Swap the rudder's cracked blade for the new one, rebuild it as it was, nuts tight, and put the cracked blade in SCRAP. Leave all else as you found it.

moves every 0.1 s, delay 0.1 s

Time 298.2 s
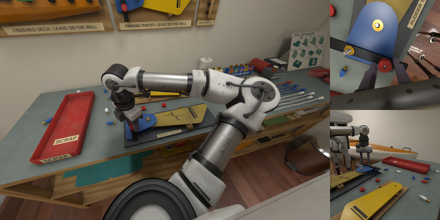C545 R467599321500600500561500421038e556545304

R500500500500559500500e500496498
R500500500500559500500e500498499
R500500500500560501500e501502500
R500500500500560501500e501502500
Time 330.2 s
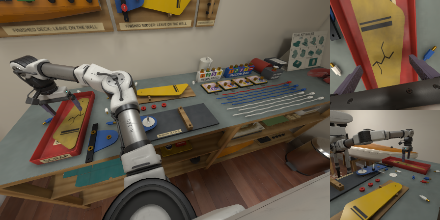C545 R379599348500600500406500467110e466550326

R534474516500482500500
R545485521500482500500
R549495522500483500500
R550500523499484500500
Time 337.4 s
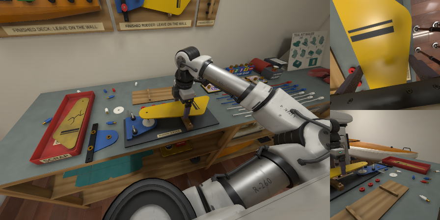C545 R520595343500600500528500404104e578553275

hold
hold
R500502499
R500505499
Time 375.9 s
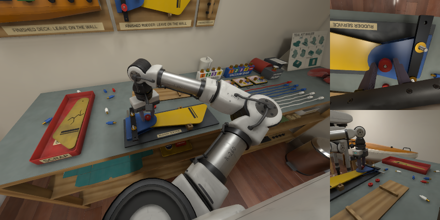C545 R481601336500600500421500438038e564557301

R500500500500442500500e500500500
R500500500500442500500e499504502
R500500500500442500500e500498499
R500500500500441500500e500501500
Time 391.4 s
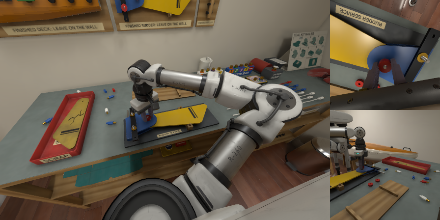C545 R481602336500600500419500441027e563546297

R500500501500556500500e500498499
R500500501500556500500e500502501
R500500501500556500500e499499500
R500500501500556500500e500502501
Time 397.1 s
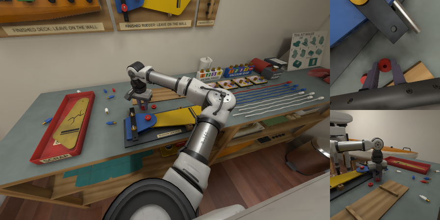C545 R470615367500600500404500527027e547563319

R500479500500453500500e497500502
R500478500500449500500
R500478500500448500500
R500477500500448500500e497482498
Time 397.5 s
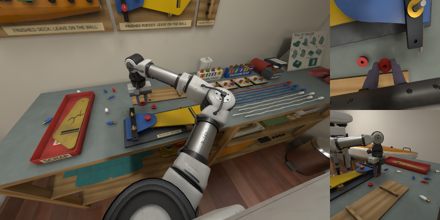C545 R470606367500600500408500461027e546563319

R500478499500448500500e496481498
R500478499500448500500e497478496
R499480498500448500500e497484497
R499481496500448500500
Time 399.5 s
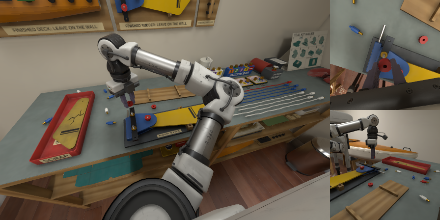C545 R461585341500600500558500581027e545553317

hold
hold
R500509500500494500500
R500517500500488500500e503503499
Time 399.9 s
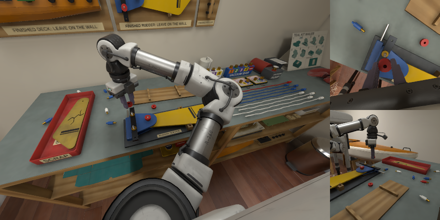C545 R461585341500600500557500582027e545553317

R499521500500486500500e504499497
R500519500500487500500e503500498
R500516500500492500500
R500514501500497500500
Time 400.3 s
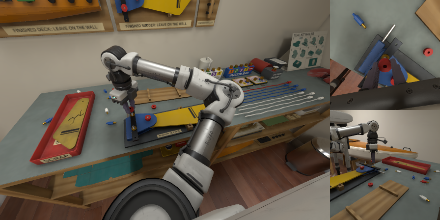C545 R461594341500600500540500592027e547555316

R500513500
R500512500500504500500
R500507500500524500500
R500502500500545500500
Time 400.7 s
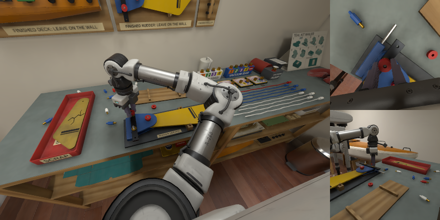C545 R461599341500600500550500586027e547556317

R500502500500557500500
R500502500500559500500
R500502500500560500500e500486494
R500502500500560500500
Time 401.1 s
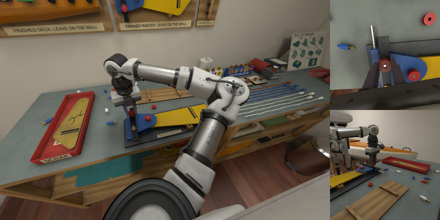C545 R461599341500600500598500522027e547549314

R500502500500560500500e500486494
R500502500500559500500e500491496
R500501501500559500500e500500500
R500501501500560500500e500501500
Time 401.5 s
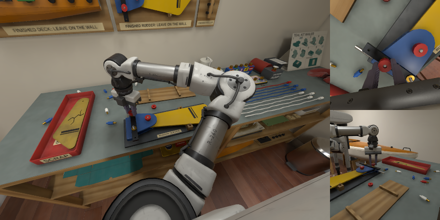C545 R461599341500600500581500441027e547546312

R500501500500560500500e500502501
R500501500500560500500e500500500
R500501500500560500500e500502501
R500501500500559500500e500500500
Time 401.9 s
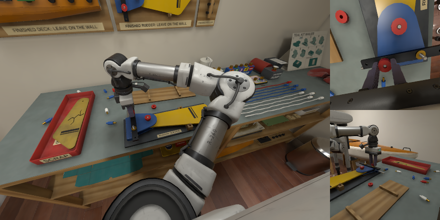C545 R461599341500600500519500402027e547546312

R500501500500559500500e500502501
R500501500500559500500e499499500
R500501500500559500500e500500500
R500501500500559500500e500498499
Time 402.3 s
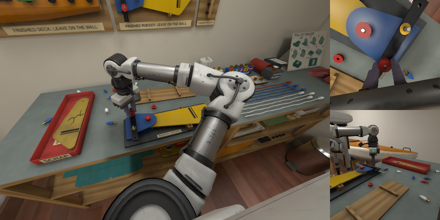C545 R461599341500600500439500421027e547546313

R500501500500559500500e500503501
R500501500500559500500
R500501500500559500500e500502501
R500501500500559500500e500499500
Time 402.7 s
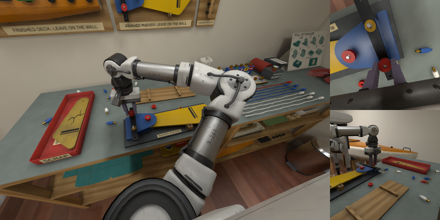C545 R461599341500600500400500493027e547545312

R500501500500559500500e499503502
R500501500500559500500e500498499
R500501500500559500500e500503501
R500501500500559500500e500497499
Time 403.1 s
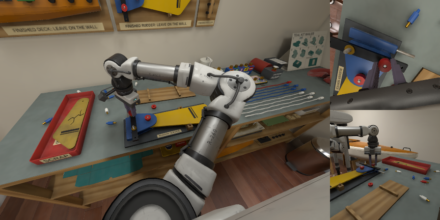C545 R461599341500600500429500571027e547545312

R500501500500559500500
R500501500500556500511
R500501500500536500500
R500501500500515500500
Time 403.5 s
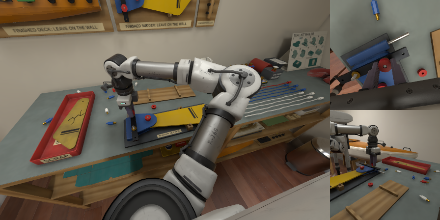C545 R461599341500600500502500600027e547541310

hold
hold
hold
hold
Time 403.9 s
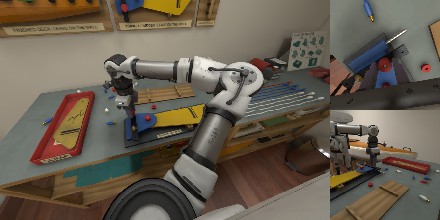C545 R462599341500600500508500600038e547539309

hold
hold
R500499500500476500500e502513505
R500499500500453500500
R500500500500443500500
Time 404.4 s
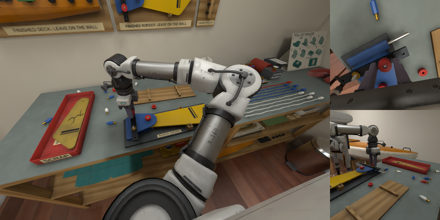C545 R461599341500600500485500599038e547540310

R500500500500442500500
R500501500500441500500
R500501501500441500500e499524510
R500500500500442500500
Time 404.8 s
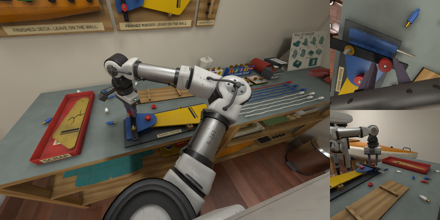C545 R461599341500600500417500555038e548550314

R499500500500442500500e499509504
R500500500500442500500e499501501
R500500500500441500500e501501500
R500500500500441500500e500497499
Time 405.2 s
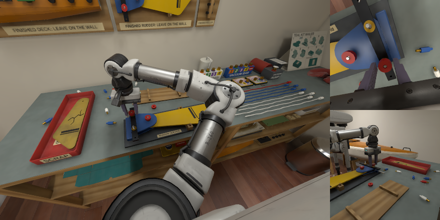C545 R461599341500600499403500475038e547555316

R500500500500442500500
R500500500500442500500e500500500
R500500500500441500500e500500500
R500500500500441500500e501498499
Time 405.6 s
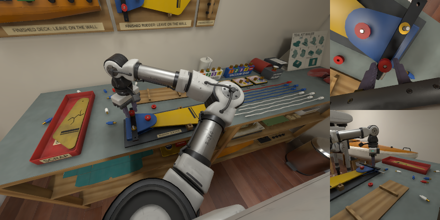C545 R461599341500600500465500406038e547555316

R500500500500442500500e500500500
R500500500500442500500e500503501
R500500500500442500500e501498499
R500500500500441500500
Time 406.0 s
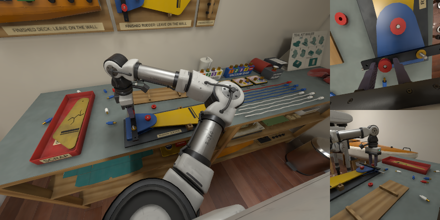C545 R461599341500600500537500407038e547556316

R500500500500441500500e502497498
R500500500499441500500e500500500
R500499500500442500500e500501500
R500500500500442500500e500500500
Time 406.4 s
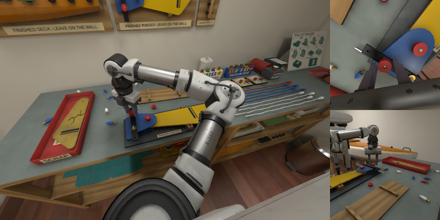C545 R461599341500600500594500466038e547555316

R500501500500442500500e500503501
R500500500500441500500e500497499
R500500500500445500462e499499500
R500499500500464500500
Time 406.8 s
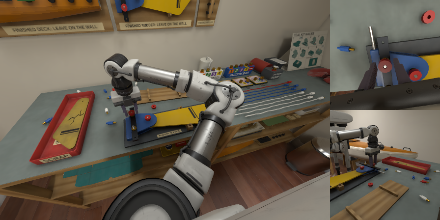C545 R461599341500600500588500547038e547556316

R500500500500485500500
hold
hold
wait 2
R500500500500524500500
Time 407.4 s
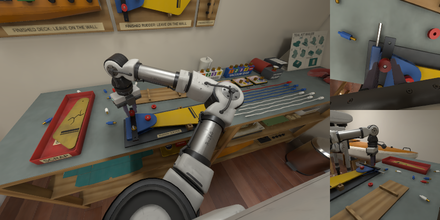C545 R461599341500600500576500565027e547556316

R500500500500547500500
R500500500500558500500
R500500500500558500500e500476491
R500500500500558500500
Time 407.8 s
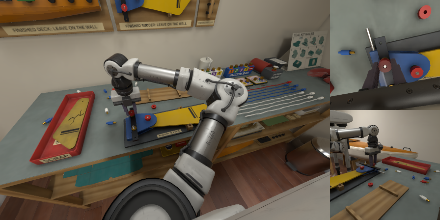C545 R461599341500600500598500518027e548551315

R500500500500558500500e499490496
R500500500500559500500e499496498
R500500500500559500500e500503501
R500500500500559500500e500499500
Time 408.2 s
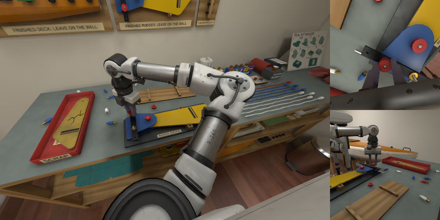C545 R461599341500600500579500438027e547545312

R500500500500558500500e500503502
R500500500500558500500e500498499
R500500500500559500500e500503501
R500500500500559500500e500498499
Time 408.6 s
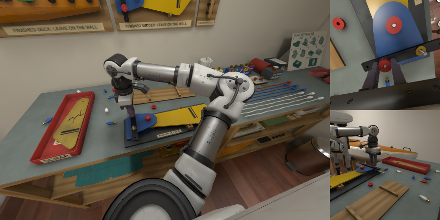C545 R461599341500600500496500400027e547546312

R500500500500559500500e499503502
R500500500500559500500e500498499
R500500500500558500500e500503501
R500500500500558500500e500498499
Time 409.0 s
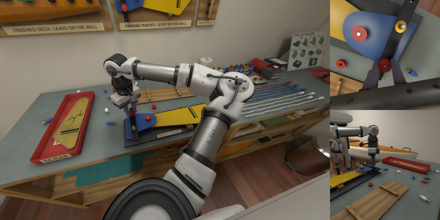C545 R461599341500600500429500429027e547546312

R500500500500559500500e500499500
R500500500500559500500e500497499
R500500500500558500500e499501501
R500500500500558500500e500500500
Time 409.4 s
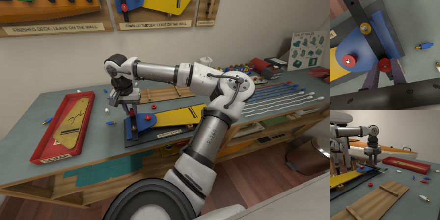C545 R461599341500600500401500516027e547546312

R500500500500559500500e500502501
R500500500500559500500e501499499
R500500500500559500500
R500500500500559500500e498484493
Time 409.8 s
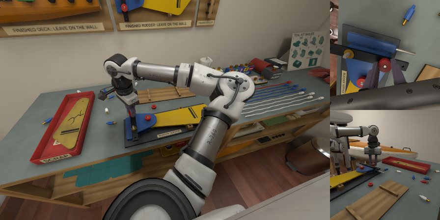C545 R461599341500600500446500584027e547544312

R500500500500555500511e500496498
R500500500500535500500
R500500500500514500500
R500500500500503500500
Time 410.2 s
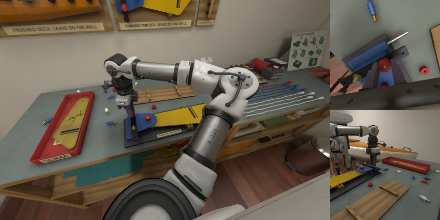C545 R461599341500600500505500600031e547543311

hold
hold
hold
hold
R500500500500477500500e500513506
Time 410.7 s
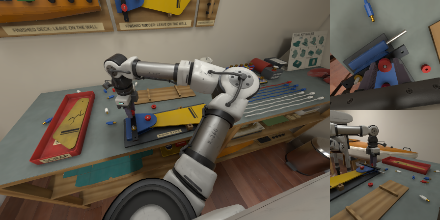C545 R461599341500600500507500600038e547542311

R500500500500453500500
R500501500500442500500
R500500500500442500500
R500500500500442500500
